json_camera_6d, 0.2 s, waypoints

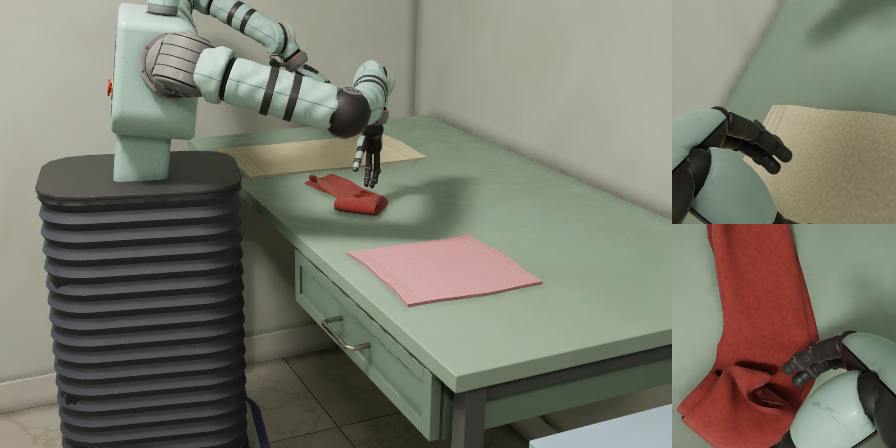R 58 -107 2014, -25 93 -26, 33 33 88, 78, tips 13 -5 105, 18 86 104, 4 85 105. L -49 -296 2378, 0 94 33, -100 -3 9, 54, tips 13 -6 104, 18 -73 105, 3 -73 105. Base. Camera 1445, 0 -94 -33
{"right": {"position": [0.058, -0.107, 2.014], "rotation": [-0.910, -0.132, 0.393, 0.332, 0.334, 0.882], "gripper": 0.078, "thumb": [0.013, -0.005, 0.105], "index": [0.018, 0.086, 0.104], "middle": [0.004, 0.085, 0.105]}, "left": {"position": [-0.049, -0.296, 2.378], "rotation": [-0.089, 0.329, -0.940, -0.996, -0.026, 0.086], "gripper": 0.054, "thumb": [0.013, -0.006, 0.104], "index": [0.018, -0.073, 0.105], "middle": [0.003, -0.073, 0.105]}, "base": [0.000, 0.000, 0.000]}

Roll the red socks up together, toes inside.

{"right": {"position": [0.048, -0.125, 1.976], "rotation": [-0.910, -0.135, 0.391, 0.404, -0.086, 0.911], "gripper": 0.076, "thumb": [0.013, -0.006, 0.104], "index": [0.018, 0.084, 0.105], "middle": [0.004, 0.084, 0.105]}, "left": {"position": [-0.048, -0.296, 2.377], "rotation": [-0.089, 0.331, -0.940, -0.996, -0.026, 0.085], "gripper": 0.054, "thumb": [0.013, -0.005, 0.104], "index": [0.018, -0.073, 0.105], "middle": [0.003, -0.073, 0.105]}, "base": [0.000, -0.001, 0.000]}
